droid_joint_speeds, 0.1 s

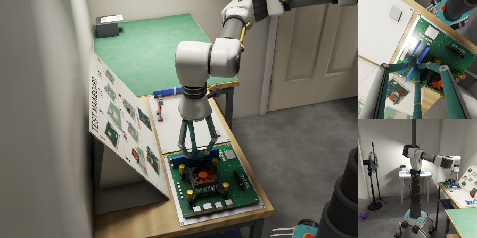R joints 79 4 -93 101 77 -89 -27, 454 167 49, 0 0 -100, -57 82 0, 1, tips 0 -11 198, 3 3 198, -5 3 198. Torso joints 413. Camera 211 796 681, 33 -73 -60, -92 -38 -6

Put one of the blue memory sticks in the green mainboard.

[0.00, 0.00, 0.00, 0.00, 0.00, 0.00, 0.00, 0.88, 0.000, 0.000, 0.000, 0.000, 0.000, 0.000, 0.000, 0.000, 0.000, 0.000]
